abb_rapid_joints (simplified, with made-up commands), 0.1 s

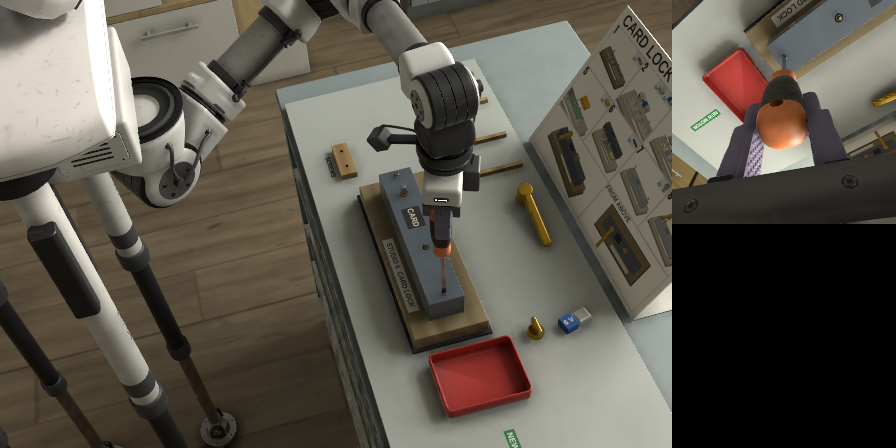R joints -30 112 75 110 64 96 -62, 607 -212 1120, 0 1 -100, 38 93 1, 31. Torso joints 666. Base. Camera 374 -912 2013, 8 64 -77, 97 -24 -10
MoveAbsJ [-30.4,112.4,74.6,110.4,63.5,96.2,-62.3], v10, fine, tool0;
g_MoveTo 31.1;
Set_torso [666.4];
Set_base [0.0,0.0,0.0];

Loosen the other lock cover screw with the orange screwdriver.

MoveAbsJ [-30.5,112.4,75.0,110.5,63.4,95.7,-92.0], v20, fine, tool0;
g_MoveTo 23.0;
Set_base [-0.1,-0.1,0.0];
